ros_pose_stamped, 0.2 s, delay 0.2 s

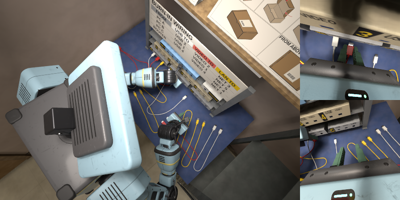R 454 -203 144, 76 -1 -65, 1 -100 2, 33. L 600 12 52, 43 0 -90, -1 -100 0, 19. Base. Camera 168 -220 1166, 19 21 -96, 76 -65 0
right_pose: {position: {x: 0.4541, y: -0.2028, z: 0.1444}, orientation: {x: 0.909, y: 0.006, z: 0.416, w: 0.006}}
right_gripper: {position: 0.0329}
left_pose: {position: {x: 0.5998, y: 0.0121, z: 0.0520}, orientation: {x: -0.976, y: 0.003, z: -0.218, w: 0.000}}
left_gripper: {position: 0.0188}
base: {forward: 0.0000, left: 0.0000, turn_left: 0.000}

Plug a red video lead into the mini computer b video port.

right_pose: {position: {x: 0.4540, y: -0.2027, z: 0.1444}, orientation: {x: 0.909, y: 0.006, z: 0.416, w: 0.006}}
left_pose: {position: {x: 0.6104, y: 0.0124, z: 0.0531}, orientation: {x: -0.976, y: 0.003, z: -0.219, w: 0.000}}
left_gripper: {position: 0.0000}
base: {forward: 0.0002, left: 0.0000, turn_left: 0.000}
